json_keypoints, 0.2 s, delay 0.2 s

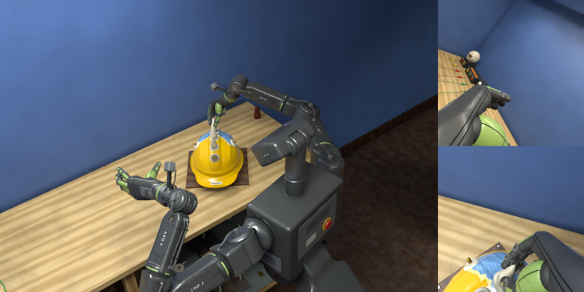R 641 -261 213, -6 46 -88, 94 -27 -20, 11, tips 15 33 124, 24 56 125, 6 62 125, -10 43 57, -22 42 52. L 378 301 476, 82 -55 -16, -56 -83 -3, 96, tips 15 12 123, 21 -106 124, 4 -106 125, -13 -107 122, -28 -104 102. Base. Camera -641 906 1422, 58 -54 -61, -72 -69 -8
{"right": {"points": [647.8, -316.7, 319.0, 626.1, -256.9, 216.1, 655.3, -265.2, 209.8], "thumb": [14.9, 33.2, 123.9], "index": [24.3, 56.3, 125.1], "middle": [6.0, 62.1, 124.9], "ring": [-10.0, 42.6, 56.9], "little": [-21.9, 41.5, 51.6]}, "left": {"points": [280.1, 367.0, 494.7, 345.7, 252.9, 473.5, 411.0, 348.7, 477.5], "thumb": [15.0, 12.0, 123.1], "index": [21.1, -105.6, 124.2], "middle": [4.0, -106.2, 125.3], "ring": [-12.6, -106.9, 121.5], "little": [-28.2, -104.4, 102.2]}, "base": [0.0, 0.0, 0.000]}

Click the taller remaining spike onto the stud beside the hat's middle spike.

{"right": {"points": [645.6, -313.8, 308.5, 628.9, -255.4, 204.6, 648.1, -260.9, 200.4], "thumb": [19.9, 69.2, 105.9], "index": [19.3, 37.3, 116.1], "middle": [5.0, 43.1, 114.9], "ring": [-10.0, 42.6, 56.0], "little": [-22.0, 41.5, 50.9]}, "left": {"points": [280.1, 367.5, 494.6, 345.7, 253.4, 473.4, 411.0, 349.3, 477.4]}, "base": [0.1, -0.1, 0.000]}
